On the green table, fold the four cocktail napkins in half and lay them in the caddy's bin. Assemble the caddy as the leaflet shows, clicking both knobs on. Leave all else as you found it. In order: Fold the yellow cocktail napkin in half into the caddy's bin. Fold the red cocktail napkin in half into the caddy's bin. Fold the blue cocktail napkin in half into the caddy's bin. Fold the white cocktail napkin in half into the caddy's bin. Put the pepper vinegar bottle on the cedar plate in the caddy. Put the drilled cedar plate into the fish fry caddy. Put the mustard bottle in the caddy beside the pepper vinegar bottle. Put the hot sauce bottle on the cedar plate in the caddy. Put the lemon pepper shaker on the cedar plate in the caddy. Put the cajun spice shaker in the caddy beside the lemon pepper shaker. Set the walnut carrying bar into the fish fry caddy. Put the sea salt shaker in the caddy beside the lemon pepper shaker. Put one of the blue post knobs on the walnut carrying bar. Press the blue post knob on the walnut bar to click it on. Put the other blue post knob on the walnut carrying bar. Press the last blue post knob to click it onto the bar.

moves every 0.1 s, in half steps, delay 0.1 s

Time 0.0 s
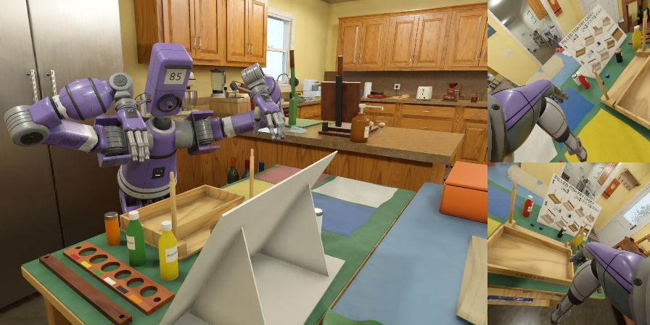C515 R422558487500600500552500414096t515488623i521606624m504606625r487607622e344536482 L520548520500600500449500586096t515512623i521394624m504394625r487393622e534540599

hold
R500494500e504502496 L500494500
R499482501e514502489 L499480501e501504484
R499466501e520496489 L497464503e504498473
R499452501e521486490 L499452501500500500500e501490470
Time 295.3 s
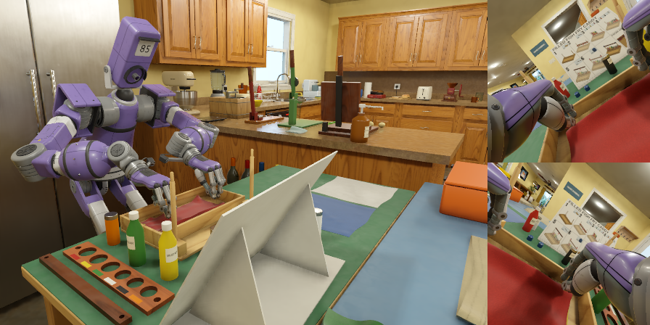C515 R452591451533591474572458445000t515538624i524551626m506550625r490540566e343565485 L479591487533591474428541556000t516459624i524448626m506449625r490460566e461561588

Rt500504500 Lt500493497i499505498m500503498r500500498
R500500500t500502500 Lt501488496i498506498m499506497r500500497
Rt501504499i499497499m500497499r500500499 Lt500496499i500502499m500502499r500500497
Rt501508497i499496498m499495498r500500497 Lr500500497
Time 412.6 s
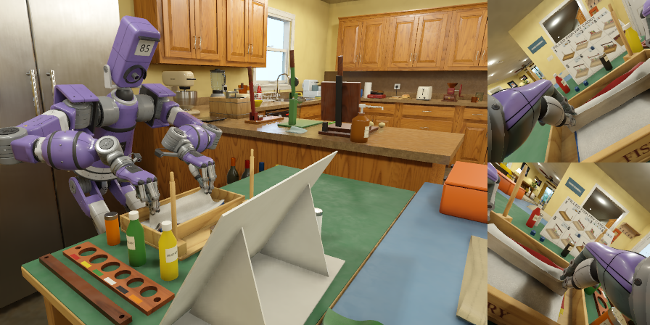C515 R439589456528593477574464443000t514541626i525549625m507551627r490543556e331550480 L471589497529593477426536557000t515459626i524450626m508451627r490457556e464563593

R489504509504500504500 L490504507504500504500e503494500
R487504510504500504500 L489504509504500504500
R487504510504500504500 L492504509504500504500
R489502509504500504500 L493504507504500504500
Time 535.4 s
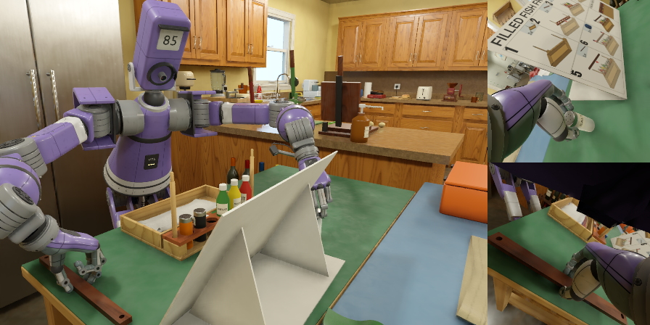C515 R417602393500600500562500579022t515527625i523564625m506564626r490540566e368549433 L549585446520598502489500599032t515478624i524432626m507430625r490459566e536533544

Rt500504499i500499500m500498499 Lt500495500i500506500m500505500
Rt501514496i499495498m500495497r500500499 Lt500498500i500501500m500505500
Rt502524492i499492497m499491495r500500497 Lt500500499m500502500
Rt503529489i498488495m499488494 Lt501489497i499507498m499504498r500500499
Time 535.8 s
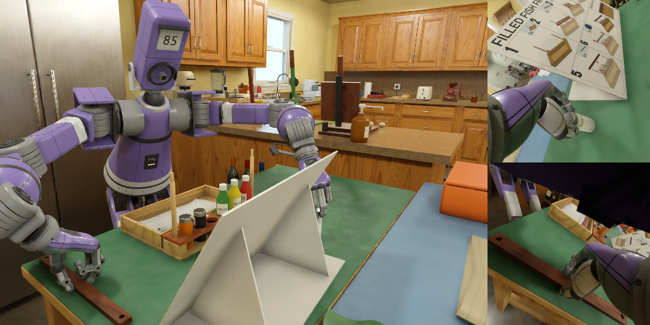C515 R417602393500600500562500579020t515528625i523563625m507563625r490540566e368549433 L549585446520598502489500599027t515477625i524435626m507435626r490459566e536533544

R500500500t503527490i498488496m499487494r500500497 Lt502478494i498512496m499507496r500500497
Ri498487496r500500497 Lt501480495i498511497
Lm500507497r500500497
Rr500500497 Lr500500497
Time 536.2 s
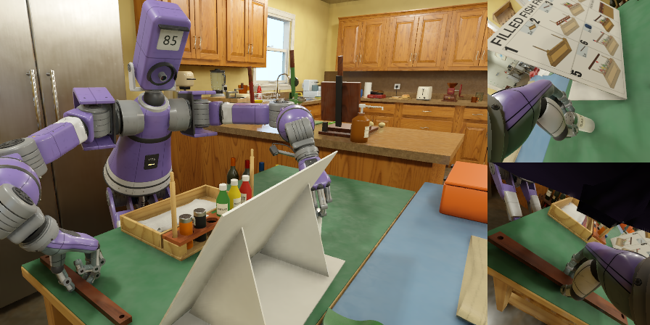C515 R417602393500600500562500579018t515530624i523563625m506563625r490540561e368549433 L549585446520598502489500599024t515475624i524436626m506435625r490459563e536533544

Lt501481495m500508497
Rr500501497 Li499511496r500500497
Lt502480494
Li498512496r500499497
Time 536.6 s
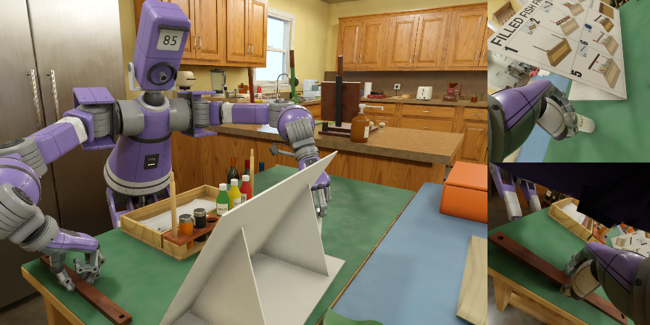C515 R417602393500600500562500579018t515530624i523563625m506563625r490541558e368549433 L549585446520598502489500599024t515475624i524436625m506435625r490459560e536533544

Rr500501498 Lt502479494m500509497
Lt502479494r500499498
Lt502478494r500499498
Li498513496m499510496
L500494500t503477493r500499499
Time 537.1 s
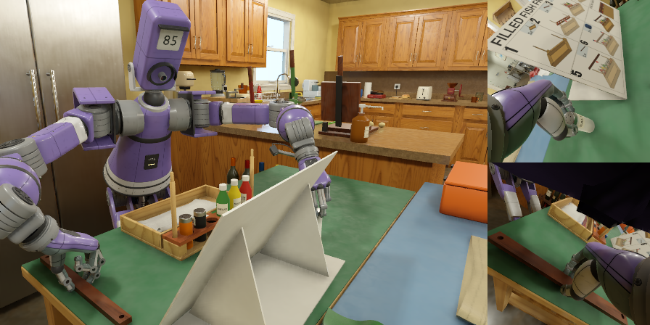C515 R417602393500600500562500579018t515530624i523563625m506563625r490542556e368549433 L549585446520598502489500599023t515474624i524436625m506435625r490458556e536533544

L500484500
L499476501t503476493m500511496
L497474503t502476492i498514495
L497474503t502475492
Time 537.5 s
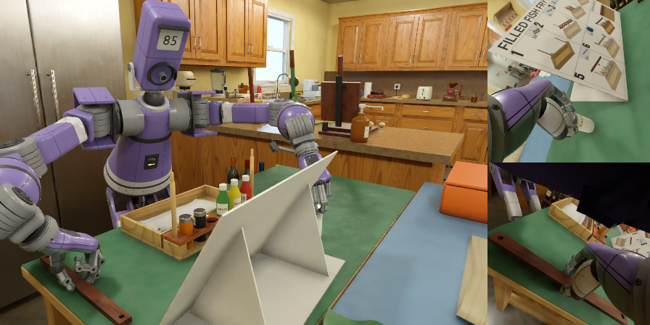C515 R417602393500600500562500579018t515530624i523563625m506563625r490542556e368549433 L549581446520598502489500599023t515474624i524436625m506435625r490457556e536532544

L497472503500498500500m500511495
L496470504
L493470507501498499500e500482506
Re500490497 L487468510500498500500e500478508
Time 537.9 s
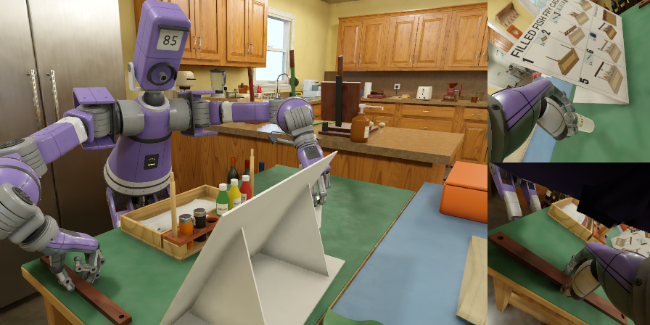C515 R417602393500600500562500579018t515530624i523563625m506563625r490542556e368549433 L548576447521598502488500599023t515474624i524437625m506435625r490457556e536529545

L480466514500496500500
L472462517500496500500
L463464520500496500500
L461466520500496500500
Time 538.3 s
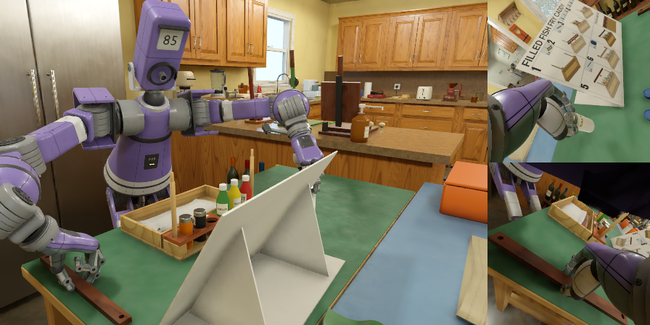C515 R417602393500600500562500579018t515530624i523563625m506563625r490542556e368548433 L543568451521598503485501599023t515474624i524437625m506435625r490457556e536525548

L456476519500494500500
L453484513500492500500
L451488507501490501500
L443490500501488501500
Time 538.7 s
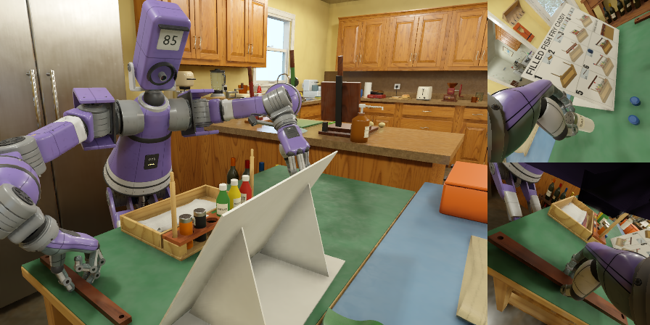C515 R417602393500600500562500579018t515530624i523563625m506563625r490542556e368548433 L534564454521598504480501598023t515474624i524437625m506435625r490457556e536523549

L435492495501486501500e491482472
L432494492501486499500e488480463
L429496489501486499500e486480458
L428498485500486500500
